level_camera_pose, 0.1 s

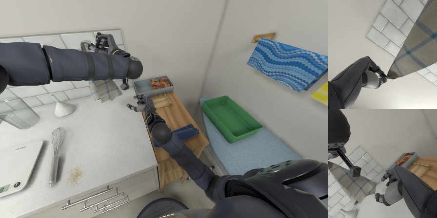R -147 364 406, -91 14 40, 39 -9 92, 26, tips 15 18 124, 15 75 126, 6 44 74, -10 40 66, -22 39 60. L -293 144 488, -96 -28 5, -5 0 -100, 0, tips 13 -42 124, 17 -51 126, 6 -45 63, -10 -43 56, -22 -42 51. Base. Head -20 46. Camera 1441, 0 72 70, 100 0 0
R463591351409514540539491592026t500500500i500500500m500500500r500500500l500500500 L427536372404472505495500400000t500500500i500500500m500500500r500500500l500500500 B500500500 E500500

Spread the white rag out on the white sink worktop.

R461592350412511546546495589026t499500501 L427536373405468504495500400000t505475489i504525488l501501501
